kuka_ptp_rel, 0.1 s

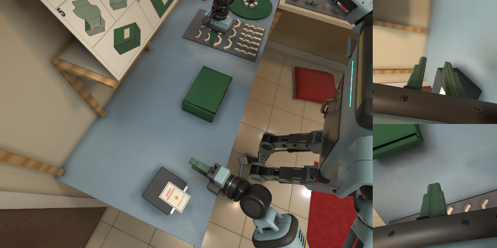R joints 131 29 -120 73 -65 69 -49, 613 -216 134, 2 10 -99, 99 -10 0, 0. L joints 0 55 8 138 -163 38 -51, 465 337 133, 92 -18 -35, -34 7 -94, 30. Torso joints 420. Base. Camera 465 473 726, 13 -40 -91, -91 -41 5

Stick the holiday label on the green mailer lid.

R: PTP_REL {A1 0.11, A2 -0.03, A3 -0.03, A4 0.20, A5 -0.05, A6 -0.02, A7 0.22}
L: PTP_REL {A1 -0.35, A2 0.03, A3 0.31, A4 -0.02, A5 0.08, A6 -0.25, A7 0.00}
SET_base({forward -1.0, left 1.5, turn_left 0.02})
